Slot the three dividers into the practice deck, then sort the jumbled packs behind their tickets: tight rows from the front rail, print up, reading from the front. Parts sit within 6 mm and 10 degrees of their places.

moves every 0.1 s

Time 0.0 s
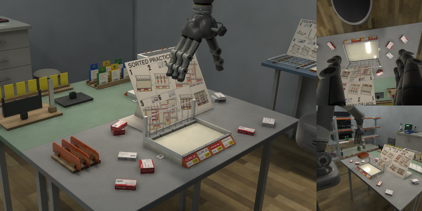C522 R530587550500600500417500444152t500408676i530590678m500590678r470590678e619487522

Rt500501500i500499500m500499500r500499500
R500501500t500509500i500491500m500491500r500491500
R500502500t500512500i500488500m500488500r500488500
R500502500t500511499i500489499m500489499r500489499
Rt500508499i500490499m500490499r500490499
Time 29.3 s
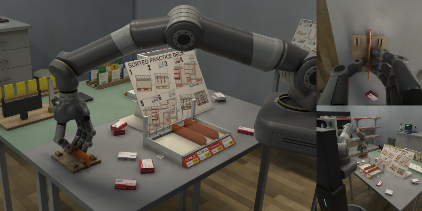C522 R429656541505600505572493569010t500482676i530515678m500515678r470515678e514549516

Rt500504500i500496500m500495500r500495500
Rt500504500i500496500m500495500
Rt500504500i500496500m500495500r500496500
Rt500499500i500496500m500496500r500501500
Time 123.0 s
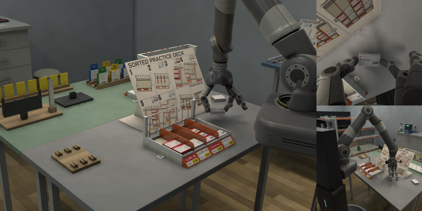C522 R562655634503600501598497522060t500458676i530613666m500540678r470613666e557509571

R499517494499496500500
R500516499
R500512500
R500508500
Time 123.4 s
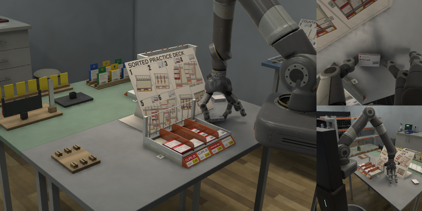C522 R562662632503600501597497525060t500458676i530613666m500540678r470613666e556512575

R500506500t500502500m500497500
R500503500t500501500m500499500
Rt500499500m500501500
Rt500498500m500502500
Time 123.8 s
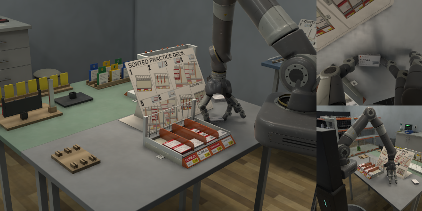C522 R562664632503600501597497525061t500457676i530613666m500542678r470613666e556513576

Rt500496500m500503500
Rt500495500m500504500
Ri500506496r500505496
Ri500508494r500508494
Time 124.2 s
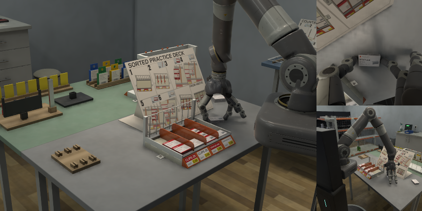C522 R562664632503600501597497525069t500453676i530617664m500545678r470615664e556513576

Ri500508493r500509493
Ri500505495r500507495
Rr500504497
Ri500505496
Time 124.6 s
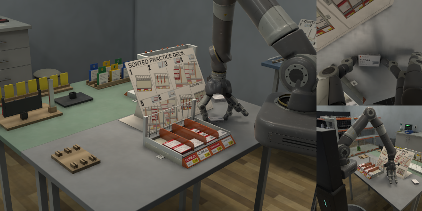C522 R562664632503600501597497525070t500452676i530618663m500545678r470624657e556513576

hold
Ri500505496r500500499
Ri500504496
R500498500r500502498
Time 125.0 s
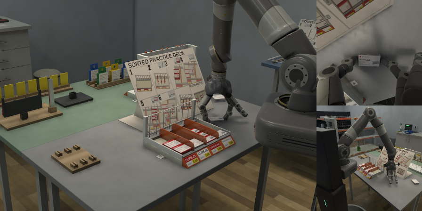C522 R562663632503600501597497525070t500452676i530623658m500545678r470620661e556513576

R500491500r500505496
R500483500500503500500r500505496
R500478500500514500500
R500479500500526500500t500504500m500496500
